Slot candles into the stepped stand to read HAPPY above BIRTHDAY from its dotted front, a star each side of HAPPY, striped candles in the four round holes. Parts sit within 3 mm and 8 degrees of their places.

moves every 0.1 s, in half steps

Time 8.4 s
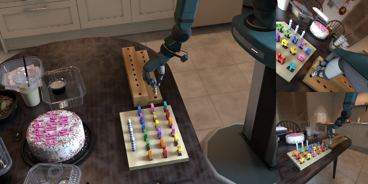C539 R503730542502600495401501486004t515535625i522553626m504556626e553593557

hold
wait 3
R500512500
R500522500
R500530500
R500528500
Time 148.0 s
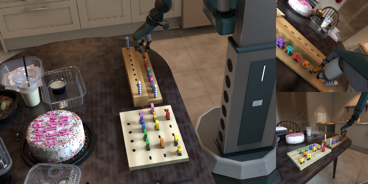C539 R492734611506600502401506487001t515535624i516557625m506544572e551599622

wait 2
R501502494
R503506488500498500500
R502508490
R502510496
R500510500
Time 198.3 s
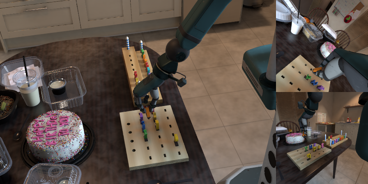C539 R495711483502600499401502484000t515535624i516557626m507543572e579591503

B551500500
B557500500
B563500500
B567500500
B571500500
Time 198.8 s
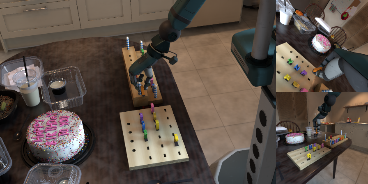C539 R490711517502600499401502484000t515535624i516557626m507543572e574591533

B573500499
B573500499
B571500499
B567500500
B563500500
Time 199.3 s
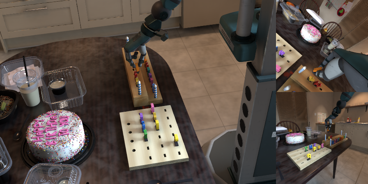C539 R486711550503600498401502484000t515535624i516557626m507543572e569591569

B558500500
B551500500
B543500500
B533500500
B524500500
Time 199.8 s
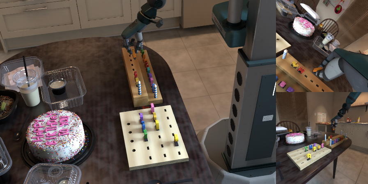C539 R482711576503600498401502484000t515535624i516557626m507543572e566591594

B514500500
hold
hold
hold
hold
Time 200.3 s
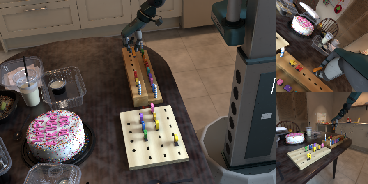C539 R482711578502600499401502484000t515535624i516557626m507543572e565591598

hold
hold
R501528489497500505500
R500558480494502508500
R502576481495502506500
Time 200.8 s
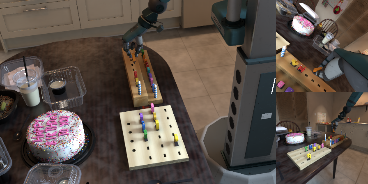C539 R482718575499600496401499485000t515535624i516557626m507543572e562594596

R501572489
R502548496499500502500
R501520498
R501504498
hold
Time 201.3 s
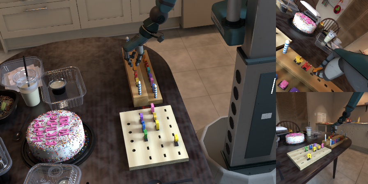C539 R482727574498600495401497485000t515535624i516557626m507543572e556600594

hold
hold
hold
R500506500
R501512498
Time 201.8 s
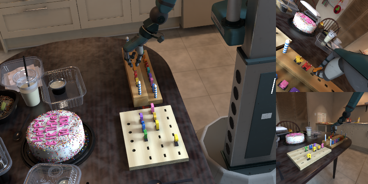C539 R482727574498600495401497485000t515535624i516557626m507543572e556601594

R501514498
R500514500
R500518500
R500522500
R500520500
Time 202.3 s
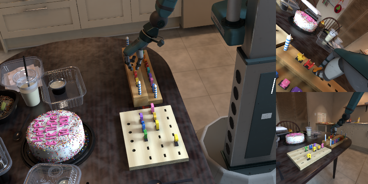C539 R482732574498600495401498485000t515535624i516557626m507543572e554604594

R502514501
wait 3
Rt500501500i500499500
Rt500501500i500499500
Rt500498500i500502500
R500500500t500496500i499504500
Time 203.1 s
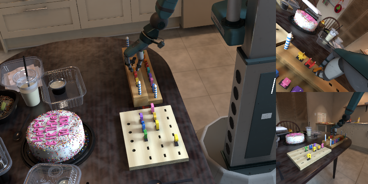C539 R482733574498600495401497485001t515535624i516558626m507543572e553605594

Rt500493500i499508500m500500501
Rt500495500i499506500m500500502
Rt500498500
hold
R500486500i500500499m500500501
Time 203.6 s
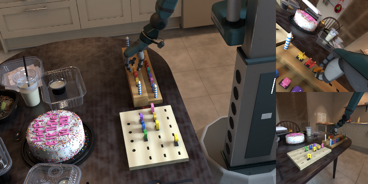C539 R482733574498600495401497485009t515529624i515564626m507543574e553605594

R500460500
R503444508493512492500
R509448519483534481500
R511466529472554469500
R513484535470566464500
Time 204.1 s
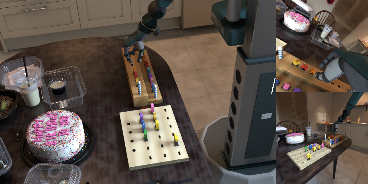C539 R483723576505599487400506501009t515529624i515564625m507544574e559597597

R514496540472572460500
R516502541474574461500
R516504541478578463500
R517502539481578465500
R519502540484580464500
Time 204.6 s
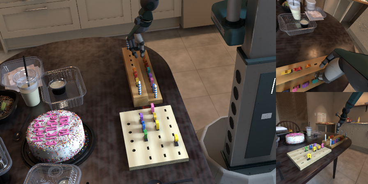C539 R488722585517586452433546559009t515529624i515564625m507544574e558597601

R520500538488580464500
R520500538493580463500
R521500536497582463500
R521500534502582463500
R522500533506580463500
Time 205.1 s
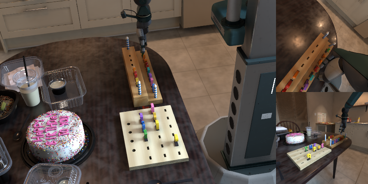C539 R492722594504580440498560580009t515529624i515564625m507544574e556600605

R521500530510580465500
R521500530516580466500
R520498529521578464500
R518498528526576464500
R519498526530574463500
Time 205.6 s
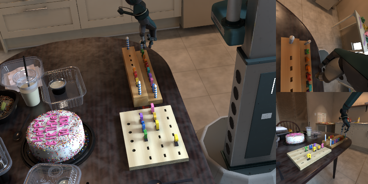C539 R497722603491588454568539562009t515529624i515564625m507544574e551606607

R518498524535572463500
R516498523536564466500
R512500521533552471500
R507502514523536480500
R504502506511516490500
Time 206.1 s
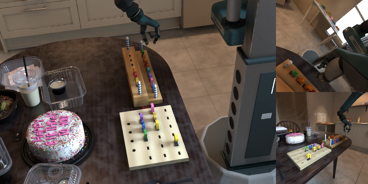C539 R501722610501599486599501517009t515529624i515564625m507544574e544616608

R502500501
hold
hold
B498500500
B493500500
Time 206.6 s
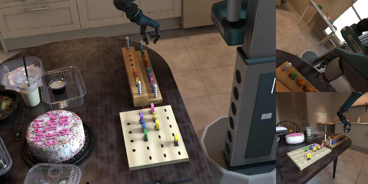C539 R501722610502599488599500516009t515529624i515564625m507544574e544617608

B485500500
B477500500
B469500500
B461500500
B454500500
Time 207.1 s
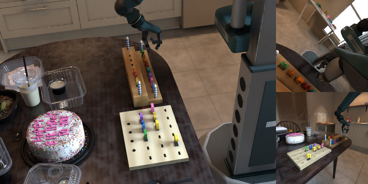C539 R504722595502599487599500516009t515529624i515564625m507544574e546617595

B447500500
B442500499
B437500499
B433500499
B429500500
